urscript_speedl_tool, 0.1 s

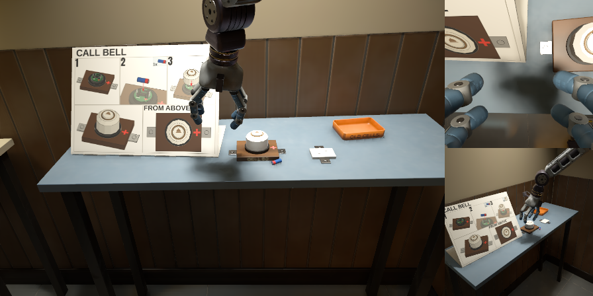R -28 320 706, -14 96 23, 98 16 -7, 65, tips 18 -41 147, 18 41 147, -18 41 147, -18 -41 147. Camera 456, -3 50 87, 100 5 0

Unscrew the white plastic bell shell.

speedl(in_tool([0.192, 0.166, 0.047, -0.49, -0.37, 1.41]), a=5)
rq_move(122)
set_thumb([0.000, 0.000, 0.000])
set_index([0.000, 0.000, 0.000])
set_middle([0.000, 0.000, 0.000])
set_ring([0.000, 0.000, 0.000])
